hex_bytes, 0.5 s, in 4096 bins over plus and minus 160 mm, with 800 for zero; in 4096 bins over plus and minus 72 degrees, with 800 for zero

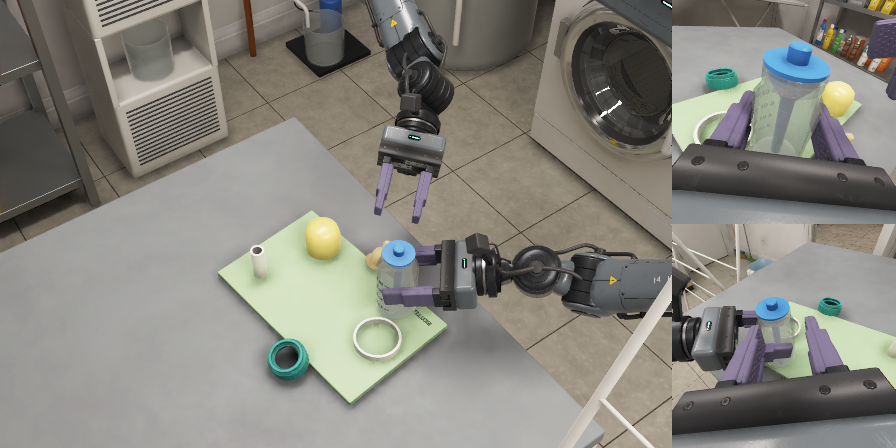R 68 935 852, -24 32 -92, -97 -11 22, 45. L 59 1009 783, -98 17 11, 11 0 99, 62. Camera 1891, -2 75 66, 100 3 0

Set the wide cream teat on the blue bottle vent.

39F85074A7A563B74466680080080080080080072A
